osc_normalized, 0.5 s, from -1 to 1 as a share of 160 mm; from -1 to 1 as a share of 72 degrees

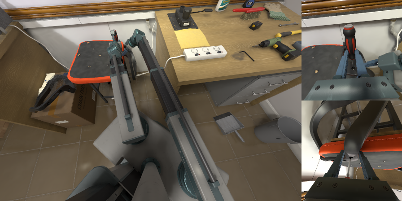R 507 692 592, -20 63 -75, -94 -35 -4, 47. L 495 728 686, 65 67 -35, 72 -70 0, 20. Camera 11 39 1211, 36 27 -89, 59 -81 0

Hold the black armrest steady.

[0.000, 0.000, 0.000, 0.000, 0.000, 0.000, 0.05, -0.017, -0.013, 0.029, 0.012, -0.009, 0.022, 1.00]
